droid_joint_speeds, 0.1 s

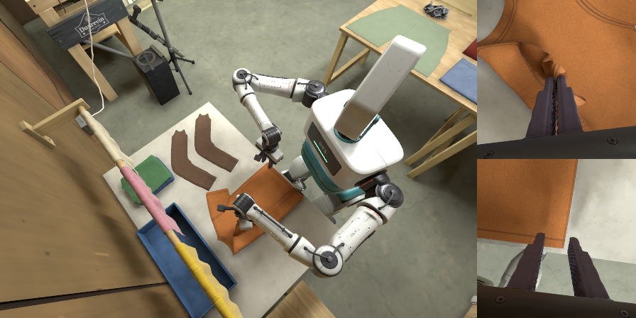R joints 90 41 -92 135 -92 88 75, 294 -130 57, 0 0 -100, 33 -94 0, 33. L joints 95 23 -95 85 95 -88 47, 501 86 82, 0 0 -100, -27 -96 0, 4. Torso joints 281. Base. Camera 566 283 1152, -12 -40 -91, -93 37 -4

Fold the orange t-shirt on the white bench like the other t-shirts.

[0.00, 0.00, 0.00, -0.01, 0.00, 0.00, 0.00, 0.74, 0.12, 0.22, 0.02, 0.12, 0.08, -0.08, 0.21, 0.99, 0.001, 0.000, 0.000, 0.00]
